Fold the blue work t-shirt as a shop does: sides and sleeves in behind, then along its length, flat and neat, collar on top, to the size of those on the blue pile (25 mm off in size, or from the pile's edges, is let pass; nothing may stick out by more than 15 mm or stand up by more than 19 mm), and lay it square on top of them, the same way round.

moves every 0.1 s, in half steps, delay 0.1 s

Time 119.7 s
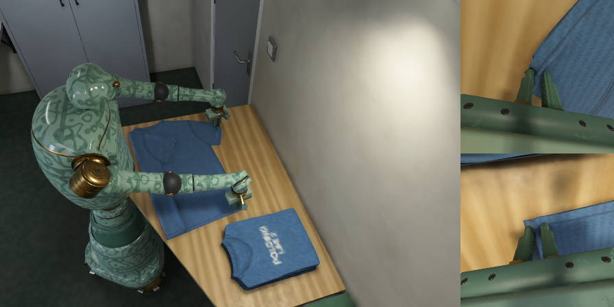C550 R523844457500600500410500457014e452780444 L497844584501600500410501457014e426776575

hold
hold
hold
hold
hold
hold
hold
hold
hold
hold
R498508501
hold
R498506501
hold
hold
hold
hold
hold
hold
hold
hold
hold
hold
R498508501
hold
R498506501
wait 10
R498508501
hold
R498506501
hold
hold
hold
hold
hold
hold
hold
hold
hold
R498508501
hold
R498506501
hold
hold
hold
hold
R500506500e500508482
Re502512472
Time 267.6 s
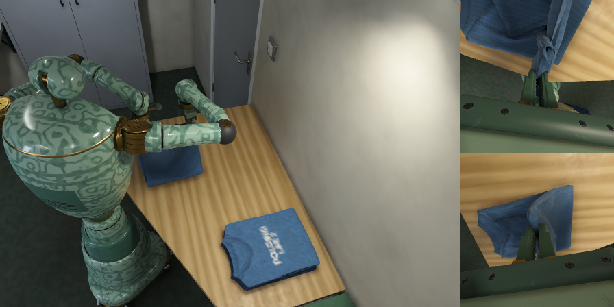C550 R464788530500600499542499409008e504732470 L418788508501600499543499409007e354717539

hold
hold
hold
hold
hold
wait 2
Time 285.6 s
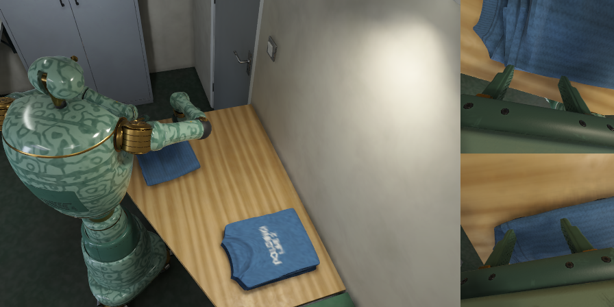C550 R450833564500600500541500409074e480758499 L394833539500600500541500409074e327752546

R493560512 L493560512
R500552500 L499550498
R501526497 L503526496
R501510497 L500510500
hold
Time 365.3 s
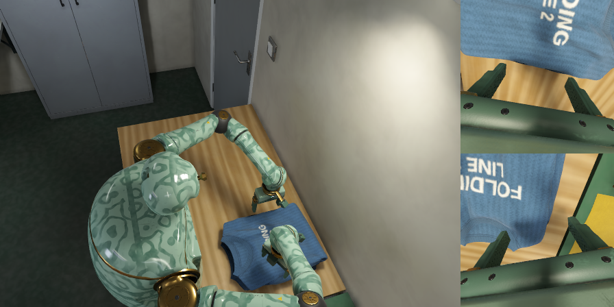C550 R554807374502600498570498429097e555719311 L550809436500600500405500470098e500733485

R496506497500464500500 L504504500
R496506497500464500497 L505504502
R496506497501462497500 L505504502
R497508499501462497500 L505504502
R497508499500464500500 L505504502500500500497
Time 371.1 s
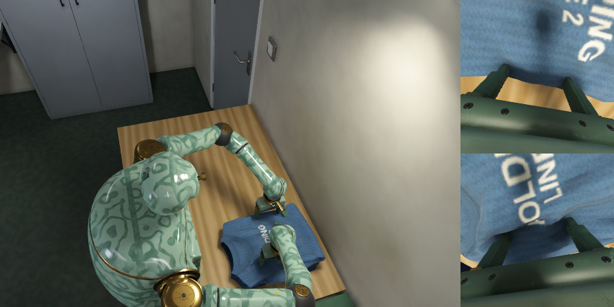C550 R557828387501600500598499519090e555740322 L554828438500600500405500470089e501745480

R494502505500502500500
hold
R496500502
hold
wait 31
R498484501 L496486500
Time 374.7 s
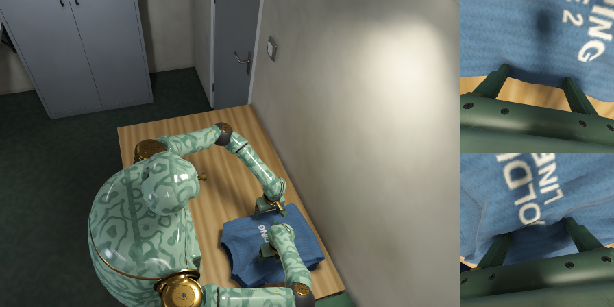C550 R556828388501600500598499518090e555740323 L554828438500600500405500470089e501745480

R498466501 L496468500
R498458501 L499458498
R501458497501500502506 L500456496498500501507
R509460487499496503500 L500450491
R516458477499492503514 L502442486500500500508
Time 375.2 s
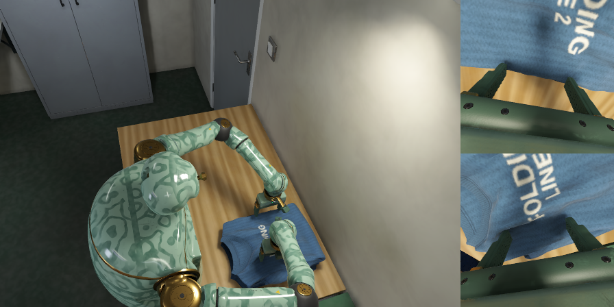C550 R556819387500600501598499519096e555735321 L553819437500600500405500470096e501741482

R520454468501488502500 L503432479
R524450462500488500506 L504424476501500502506
R524454462498488501500 L504428476
R519462469499490503500 L504442480
R510478484 L502468490
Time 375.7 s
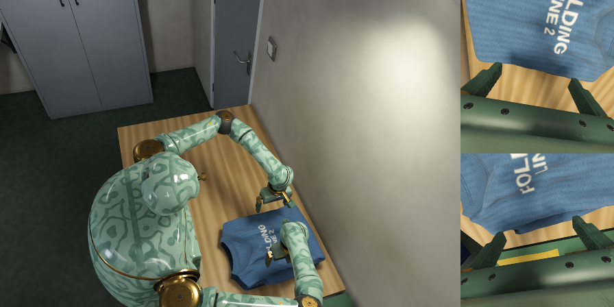C550 R562807378499600500596501529110e556728312 L555801432500600500405500470110e503730481

R503492496500498500500
L498498501
hold
R499502498500500500494
R502512495
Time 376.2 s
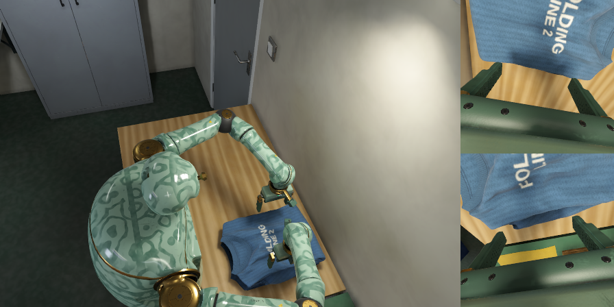C550 R563805377499600500595501531109e556726309 L555798431499600500405499470110e504728480

R505524491499502498491
R506534488
R506540488500500500490
R506544490500500500500
R506548493499500498492
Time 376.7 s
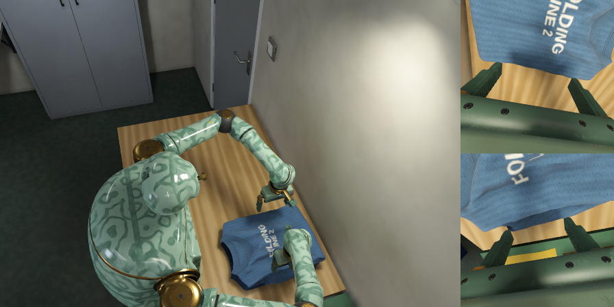C550 R564814375499600500595501530085e555731308 L555798431499600500405499470110e504728480

R505550496
R503546496499500498493
R503540496
R501534497
R500520500
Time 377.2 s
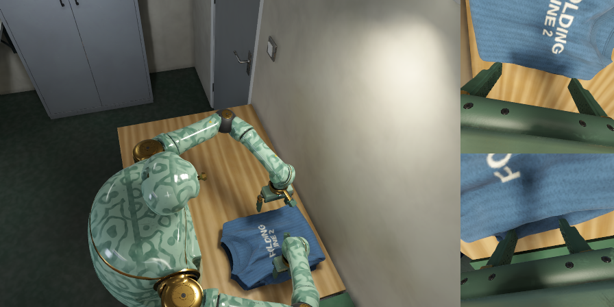C550 R566826374500600499595500530070e555739310 L555798431499600500405499470110e504728480

hold
hold
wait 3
R500500500502500499500
R498502501
hold
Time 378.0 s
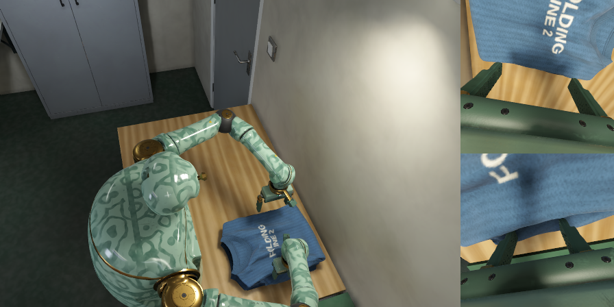C550 R566828374500600500595500530070e554741310 L555798431499600500405499470110e504728480

R498502501
R500504500
hold
R496502502503502501500
R491502504503504501500
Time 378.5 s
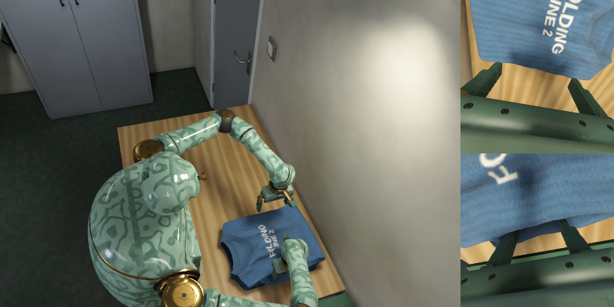C550 R566829374500600500595500530070e554741310 L555798431499600500405499470110e504728480

R487502506500504500500
R488502508500504500500
R488502508500504500500
R486502509500504500500
R486502509500504500500
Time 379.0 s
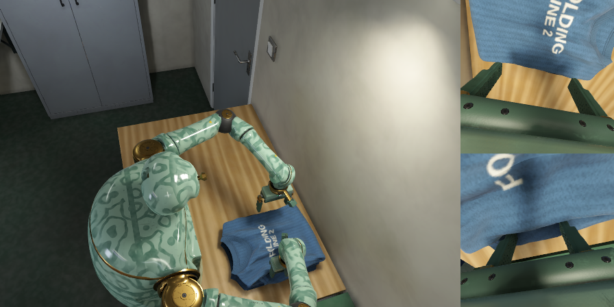C550 R563829376500600501597500526070e554742311 L555798431499600500405499470110e504728480

R486502509500504500500
R486502509500504500500
R486502509500504500500
R487502506500504500500
R487502506500504500500
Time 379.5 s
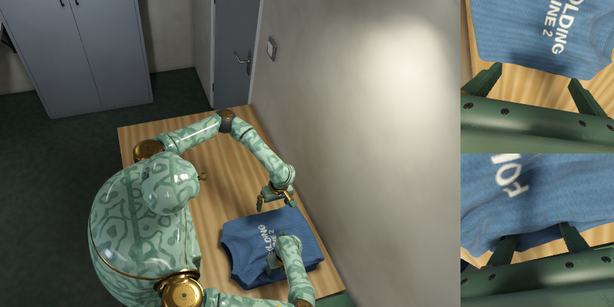C550 R560829378500600500597500523070e555742313 L555798431499600500405499470110e504728480

R486502509500504500500
R486502509500504500500
R486502509502504499500
R486502509502504499500
R489502505
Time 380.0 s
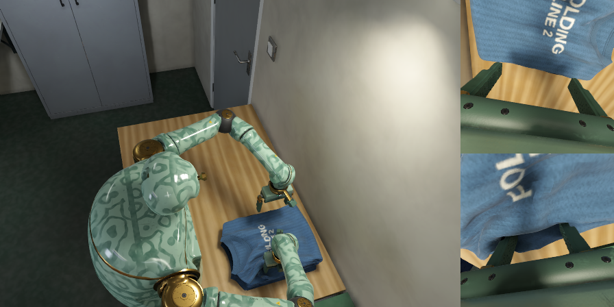C550 R558829379501600500598499519070e555742314 L555798431499600500405499470110e504728480

R495502503
R496502502
hold
R500498500
R499486498
R497470499
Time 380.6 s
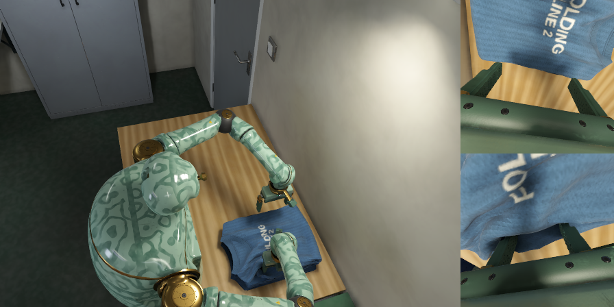C550 R557829380500600500598500518070e555741315 L555798431499600500405499470110e504728480

R499458498
R501454497500500500512
R505456496500498500500
R511460495498494501527
R517458494498490501500
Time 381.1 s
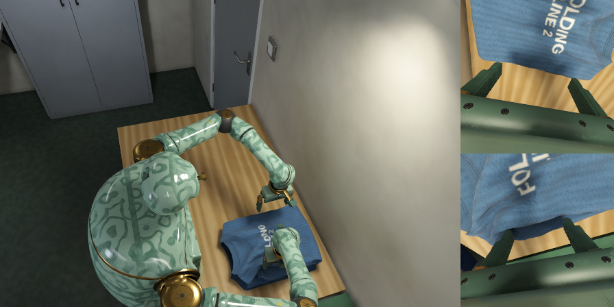C550 R558818379501600501598499519096e555735312 L555798431499600500405499470110e504728480

R519452493500488500512
R518452491500488500500
R516458492498490501500
R509474496
R504488500500498500500
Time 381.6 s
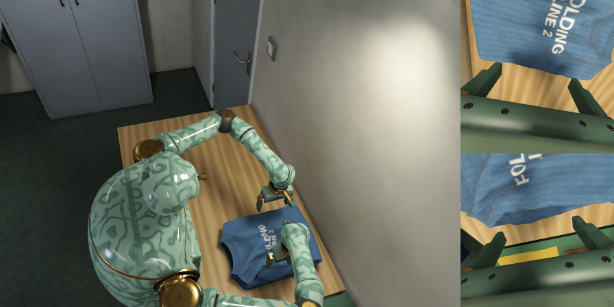C550 R562806377500600500596500529110e556728309 L555798431499600500405499470110e504728480

hold
hold
R491512495500500500494
R486524493500502500485
R484534490500504500500
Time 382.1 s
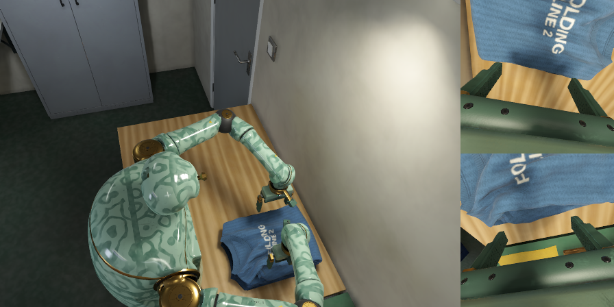C550 R562807377500600500596500529095e556728309 L555798431499600500405499470110e504728480

R484540490500504500490
R482546491500504500500
R486548493500504500491
R488548497500504500500
R490546498500504500494
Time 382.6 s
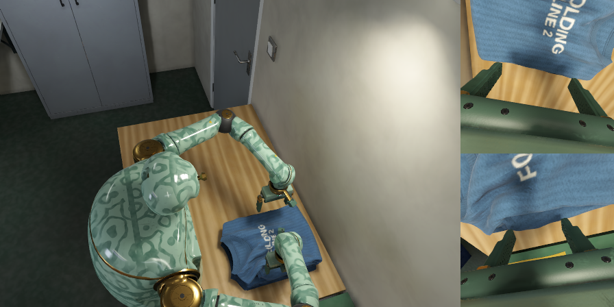C550 R558819375500600500597500526076e555735308 L555798431499600500405499470110e504728480

R495542498
R497534499500502500500
R498518501
hold
R498500501
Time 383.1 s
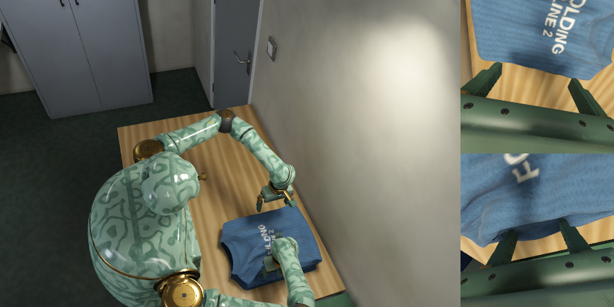C550 R557828375500600500597501524070e554741310 L555798431499600500405499470110e504728480

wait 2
R500500500
R500502500502502499500
R500504500
R499506498
hold
R498504501
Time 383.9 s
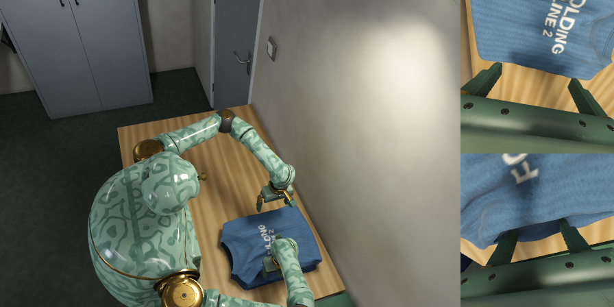C550 R557829375500600501597500523070e554742309 L555798431499600500405499470110e504728480

R496504500
R493502499
R490502498
R488504499
R488504499
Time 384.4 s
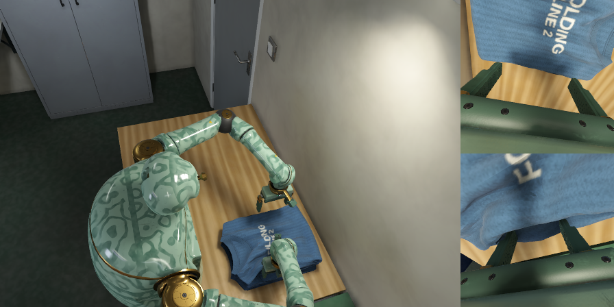C550 R556829375500600501597500523070e554742309 L555798431499600500405499470110e504728480

R486502498
R486504498
R488504499
R488504499
R488504497
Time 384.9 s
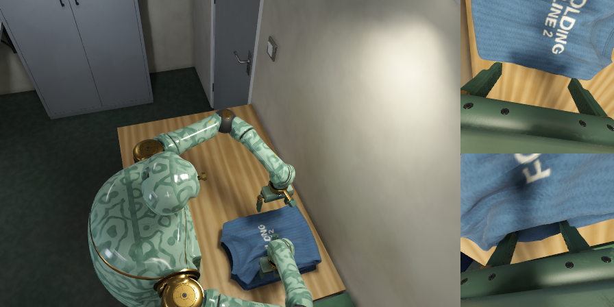C550 R554829375500600501597500523070e554742309 L555798431499600500405499470110e504728480

hold
R493504499
hold
hold
R495482498 L479498483499502498493
R495460498 L460498466499502498483
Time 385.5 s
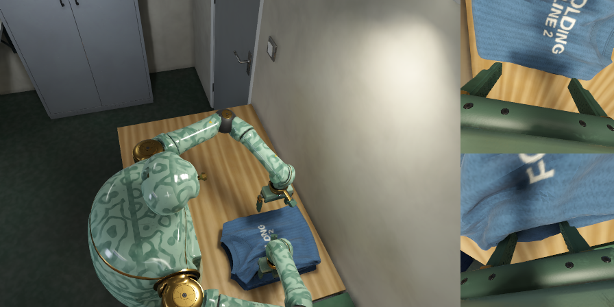C550 R553829374500600501597500523070e554742309 L555798431499600500405499470110e504728480

R498448496 L448498456500500500500
R502450499500500500494 L445498449500500500489
R515464504499498498500 L442502443
R529478510499498498487 L441506441501500502487
R540482514501498497500 L442508439
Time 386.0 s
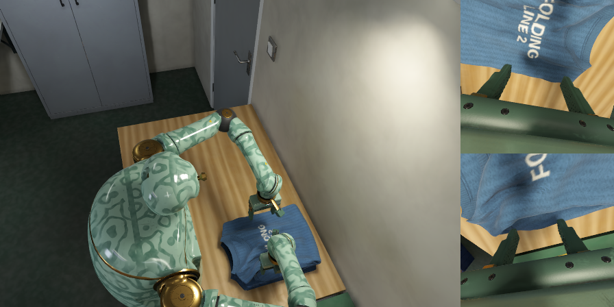C550 R553818374501600501597499523064e555735307 L542798419501600500404501471082e504726479

R545484516500498496490 L447510434498500501486
R549486519500498496500 L453516434
R551488520502496495490 L456522435500500500486
R551490520502496495500 L462526434
R552494522501498493489 L471528434500500500487
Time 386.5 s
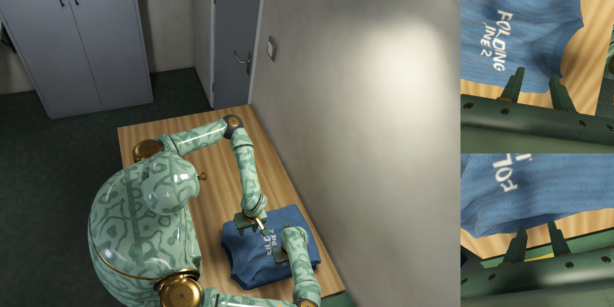C550 R566814379504600501597496525036e555734311 L528802402500600500405500470041e510726470

R550500521501498493500 L479532437
R547506520502496495490 L485534441498500501489
R543508520502496495500 L491536444
R539512521501498493493 L498538448499500498491
R534516520501498493500 L502538453
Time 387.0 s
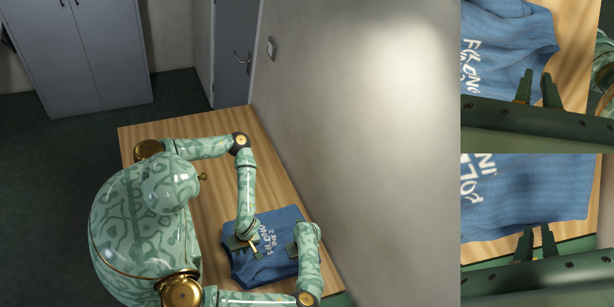C550 R579815385508600502595491528015e555736318 L522811385500600500405500470017e517733454

R530516517502498495495 L506536457500500500494
R524514513502498495500 L509532463
R519514511 L508528470
R512508506 L505516482
hold
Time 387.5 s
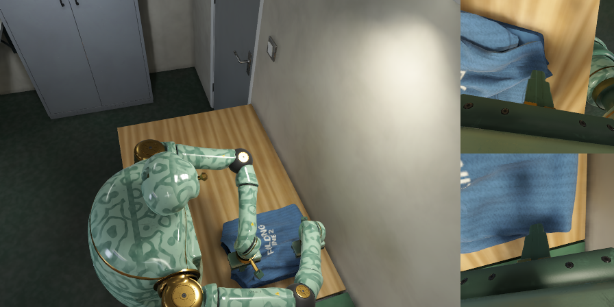C550 R587819389512599503595487530000e555740324 L524821374500600500405500470000e518741442

hold
hold
hold
hold
R500508500502500499500 L505504496
R500516500 L511510490
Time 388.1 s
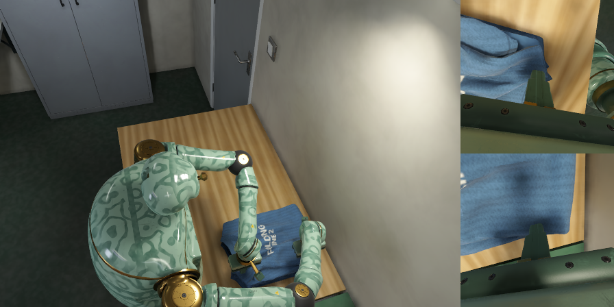C550 R588820389513599503595487530000e555741324 L525821373500600500405500470000e518742442

R501524497 L513518490
R502524499 L513522490
R502522499 L509526491
R500520500 L505526496
R500512500502500499500 L502516499
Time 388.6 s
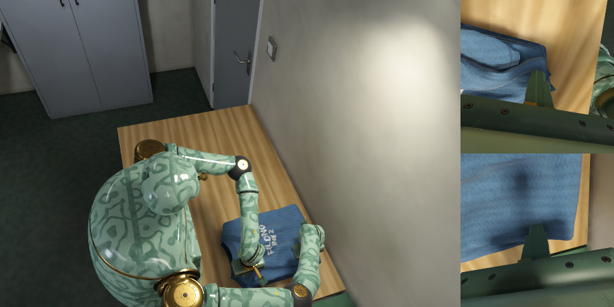C550 R588825389513599504594487530000e554745325 L528827371500600500405500470000e517746438

R500502500
hold
hold
hold
R499500498499500498500 L500500500
R499502498497500499500 L499502498
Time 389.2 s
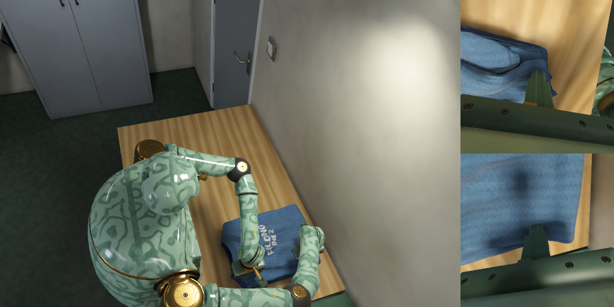C550 R588827389513599505594486530000e553746325 L528829371500600500405500470000e517747438

hold
L500502500
hold
hold
L500502496
R500502500 L503502492
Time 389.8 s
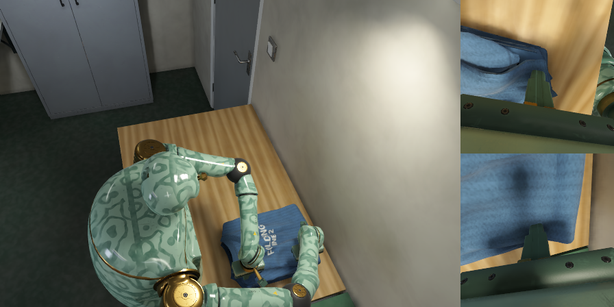C550 R588827389514599504594486530000e553746325 L528829371500600500405500470000e517748438

L504500489
R500500500 L504500489
R504500500 L504502489
R507500501 L504502489
R509500500 L504500489
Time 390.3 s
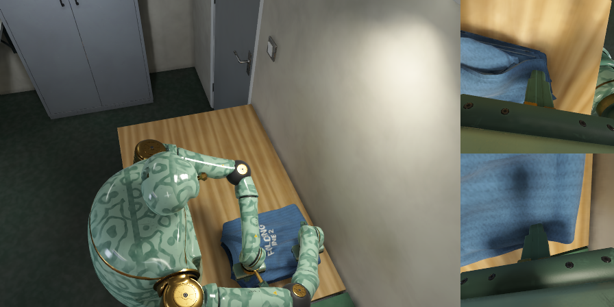C550 R589827389514599504594486530000e553746325 L529829368500600500405500470000e517748435

R509500500 L504500489
R510500502 L501502493
R512500501
R512500501
R511500499
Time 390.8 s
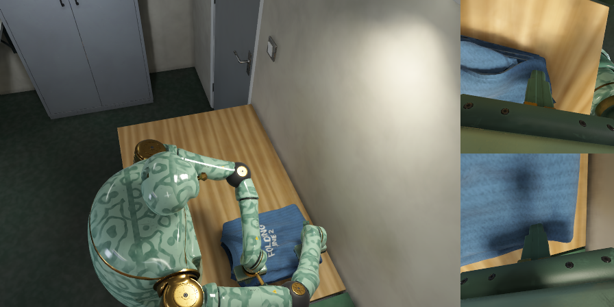C550 R591827389513599504594486530000e553747327 L530829367500600500405500470000e517748433

R509500500
R509500500
R510500502
R510500502
R511500499
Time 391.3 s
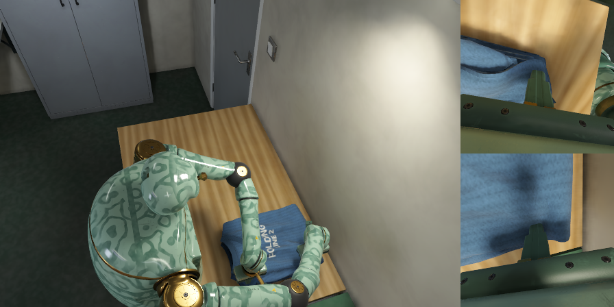C550 R594827389513599504594486530000e553747328 L530829367500600500405500470000e517748433

R509500500
R506500499
hold
hold
hold
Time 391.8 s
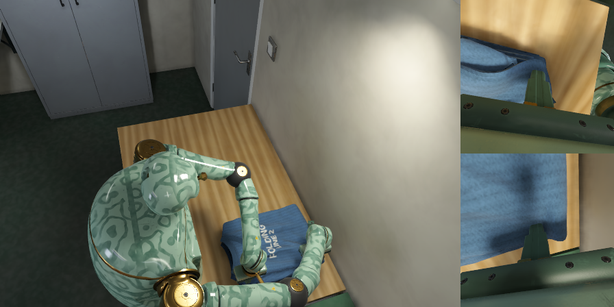C550 R596827389513599504594486530000e552747330 L530829367500600500405500470000e517748433

hold
R500502500 L499502498
R500502500502500499500 L498502496
L495502494
L494502492
R500502500 L492502493
L492502493
R500502500 L491502491
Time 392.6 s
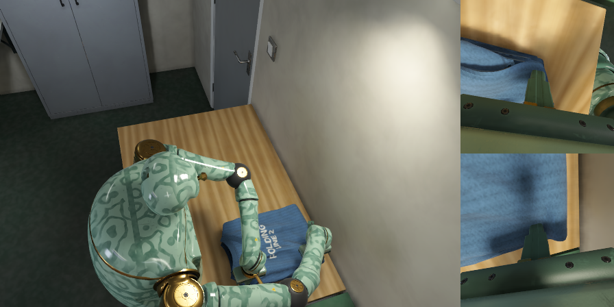C550 R596828389514599504594486530000e552748329 L529829365501600500405501470000e517748432

R502502499 L491502491
L491502491
R500502500 L493502490
L494502492
L495502494
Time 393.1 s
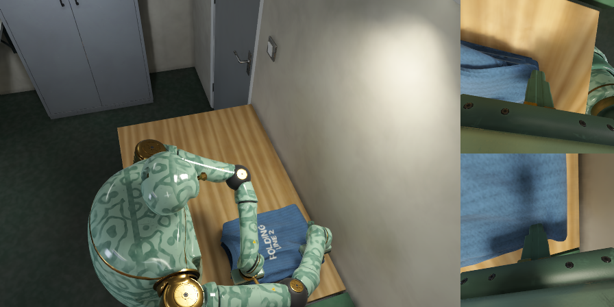C550 R596828389514599504594486530000e552748329 L527830363500600500405500470000e517749430

hold
hold
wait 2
L502502499
L505502502498500501500
L508502503
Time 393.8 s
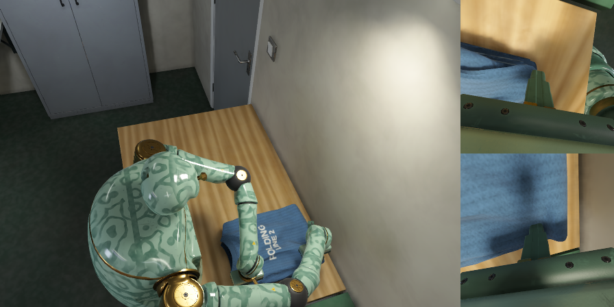C550 R596828389514599504594486530000e552748329 L527830362500600500405500470000e517749430

L511502504
L511502504
L511502504
hold
hold
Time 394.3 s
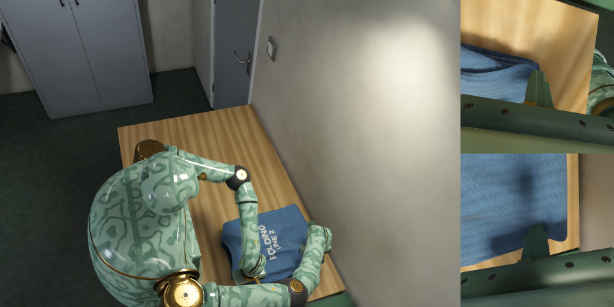C550 R596828389514599505594486530000e552748329 L529830363500600499405500470000e517749430

L504502503
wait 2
R500488500 L502486504
R497472499 L502468504
R497460499 L503456501502500499500
R496456500500500500510 L500452500503500501510
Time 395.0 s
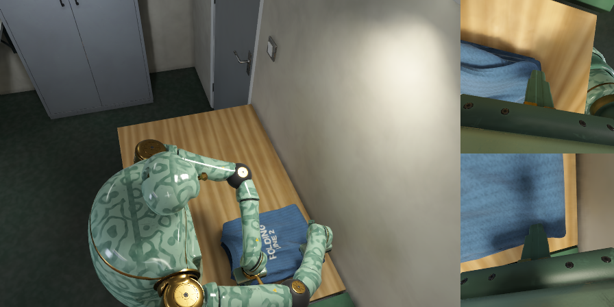C550 R596824389514599505594485530000e553746328 L529825363500600499405500470000e517747431

R495462498499500503509 L497456512501500502509
R493468494499500503510 L496462533500500500519
R489470496499500503500 L495462546
R487466495499500503514 L494458554500500500523
R485464492498500505500 L496454562
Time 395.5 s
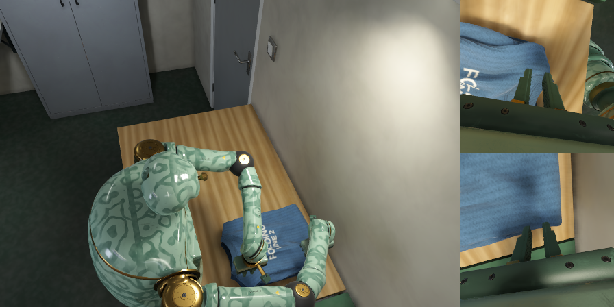C550 R594814388512599504595487530032e555740325 L529814371500600500405500470032e519738438

R482460491498500505515 L498454570501500502515
R478462491498500505500 L500456575
R475462490498500505515 L503456581500500500515
R473464489498500505500 L504458584
R472464487498500505515 L505462586503500501515
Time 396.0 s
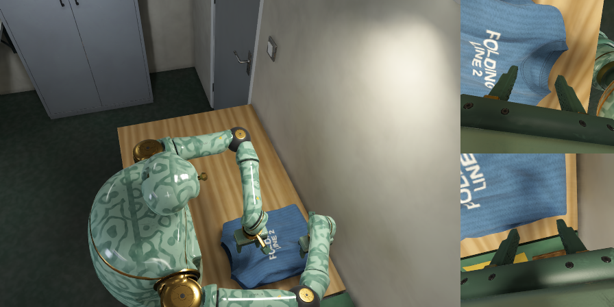C550 R588804386508600503595491530063e556734320 L529802391501600499405500470063e516728458

R468468489498500505500 L507468585
R467470487498500505514e501470484 L512474585501500502513
R465474488496500506500 L513480584
R464476488496500506511 L514482582500500500511
R465480488498500505500 L515486575
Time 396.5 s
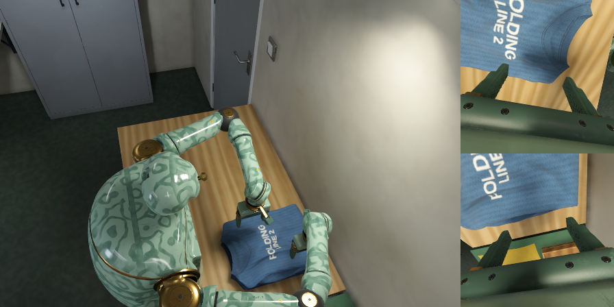C550 R579796382504600501595496530102e556727315 L532794413500600500405500470101e506722477

R468484489500500504508 L517490569502500499509
R471488490500500504500 L516494561
R474492492498500505500 L513498551
R482494495 L506500532
L502500513
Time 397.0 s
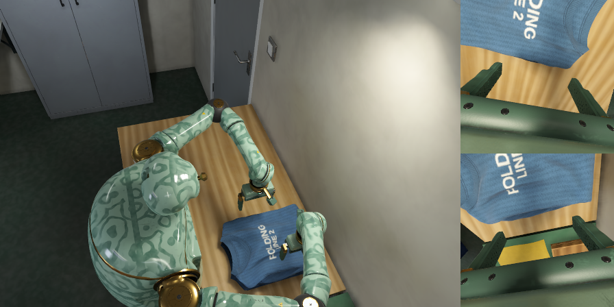C550 R572793380500600500595500530110e556724311 L536793430500600500405500470110e496722488

hold
hold
R486500493 L514498493
R471498485 L528498489
R464498480 L538498487
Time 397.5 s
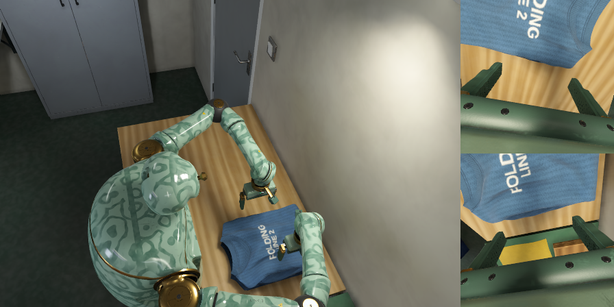C550 R569793379500600500595500530110e556723310 L538792430500600500405500470110e496722488

R460500477 L543498484
R461500479500500500500 L541500485500500500500
R467500482 L532500489
R480500490 L519498493
hold
